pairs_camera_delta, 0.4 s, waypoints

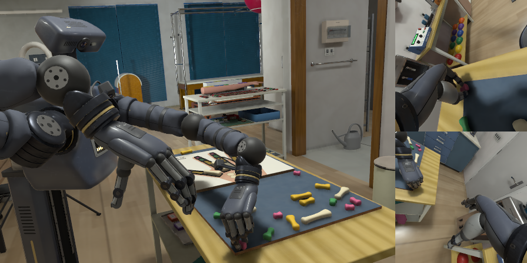R -71 109 497, 8 97 23, 99 -5 -14, 96, tips 15 -12 123, 21 106 124, 4 106 125, -13 107 122, -28 104 102. L 103 264 758, 23 97 9, 64 -22 73, 4, tips 15 -32 125, 16 -60 126, 7 -43 74, -10 -40 66, -21 -39 59. Base. Camera 463, -8 -97 -23

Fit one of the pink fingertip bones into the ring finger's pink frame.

L: position x=-2 y=-27 z=-6 grip=-4 thumb thumb_x=+1 thumb_y=-12 thumb_z=-4 index index_x=+2 index_y=+11 index_z=-4 middle middle_x=+0 middle_y=+0 middle_z=-3 ring ring_x=+0 ring_y=+0 ring_z=-3 little little_x=+1 little_y=-1 little_z=-3 | base forward=+0 left=+0 turn_left=+0.0
